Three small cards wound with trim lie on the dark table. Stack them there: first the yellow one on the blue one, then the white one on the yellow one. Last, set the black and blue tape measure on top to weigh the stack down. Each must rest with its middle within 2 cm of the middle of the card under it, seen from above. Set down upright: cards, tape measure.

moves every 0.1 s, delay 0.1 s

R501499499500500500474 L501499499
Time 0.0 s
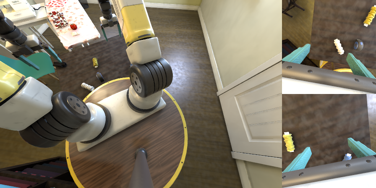C564 R443629442500600500588500547110e478515374 L365609349500600500588500547110e403485291

R497501498 L497499498
R492504495 L492499498
R483509490500501500500 L483500496
R473515485500502500500 L472500494
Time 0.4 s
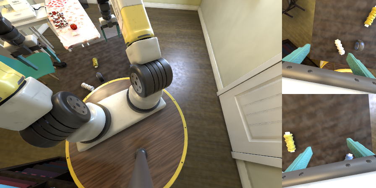C564 R441630441500600500588500547104e477516374 L363608349500600500588500547110e402486291

R463520480500503500500 L465500492
R455524477500504500500 L464499492
R452526475501505500500 L471499494
R452527474501505500500 L481500496
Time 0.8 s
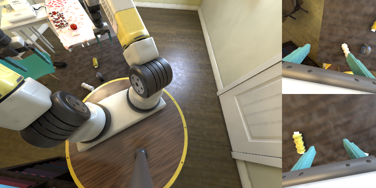C564 R423640432501600500591500542084e467521373 L348609346500600500588500547110e396489292

R452526475500505501500 L491499497
R452526475500505501500
R456524477500504501500
R461521480500503501500
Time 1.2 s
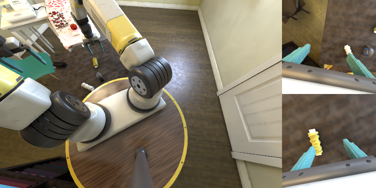C564 R402652421500600500594500535084e452530369 L344609345500600500588500547110e394490292

R472516485500502501500 L501499500
R482510489
R491504495501501500500
hold
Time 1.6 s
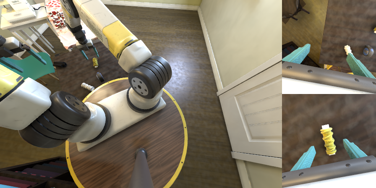C564 R391658416500600500594500533084e443539365 L344609345500600500588500547110e394490292

hold
hold
hold
hold
R502498499 L503498499
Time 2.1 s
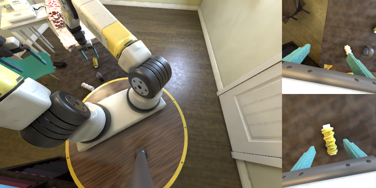C564 R390658416500600500595499532084e442539365 L344609346500600500588500547110e394490292

R503498499
hold
hold
R501500500
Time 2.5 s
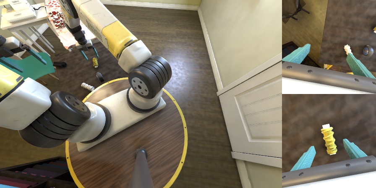C564 R391658416500600500595500532084e443539365 L344608345500600500588500547110e394490292

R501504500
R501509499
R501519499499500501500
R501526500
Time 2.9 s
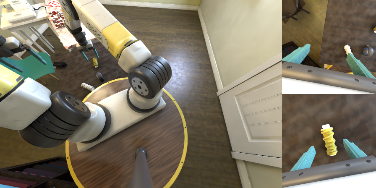C564 R391661416500600500595500532084e442540365 L344608345500600500588500547110e394490292

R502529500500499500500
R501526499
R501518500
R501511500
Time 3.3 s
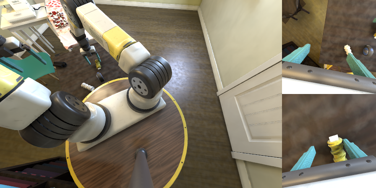C564 R391673416500600499594500533084e441549367 L344608345500600500588500547110e394490292

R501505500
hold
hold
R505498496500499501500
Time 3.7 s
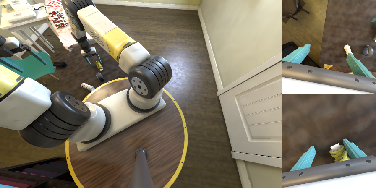C564 R391675416500600500594500533084e440552368 L344608345500600500588500547110e394490292

R509499492500496501500
R513499489500492500500
R516499486500490500500
R518499485500488500500
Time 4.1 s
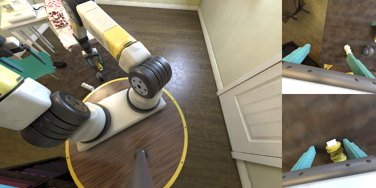C564 R395675412500600500591500541084e442548368 L344608345500600500588500547110e394490292

R518499485500488500500
R514499487500491500500
R510499491500495500500
R506500495
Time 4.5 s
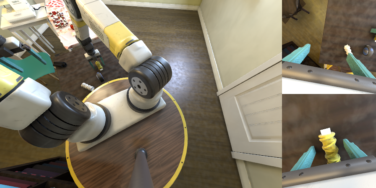C564 R401675407499600500585500553084e444541367 L344608345500600500588500547110e394490292

hold
hold
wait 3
R500499499
hold
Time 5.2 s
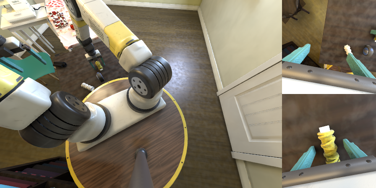C564 R402675406500600500584500555084e445540367 L344608345500600500588500547110e394490292

hold
hold
R501499500500499500460
R501499500500499500460
R501500500500500500460
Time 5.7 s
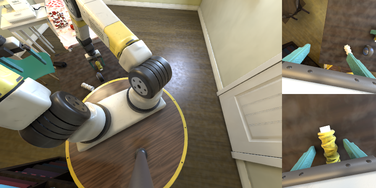C564 R402675406500600500584500555084e445540367 L344608345500600500588500547110e394490292

hold
hold
R501499499500500500460
R501499499500500500474
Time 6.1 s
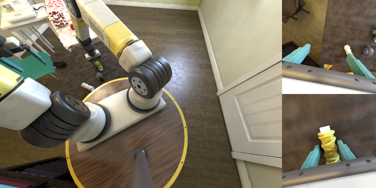C564 R402676406500600500584500555044e445540367 L344608345500600500588500547110e394490292

hold
R501499500
hold
R501496500
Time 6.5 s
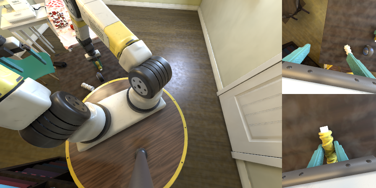C564 R402675406500600500584500555030e445540367 L344608345500600500588500547110e394490292

R501490500
R502477500500501500500
R504464500500502500497
R512454502500505500500
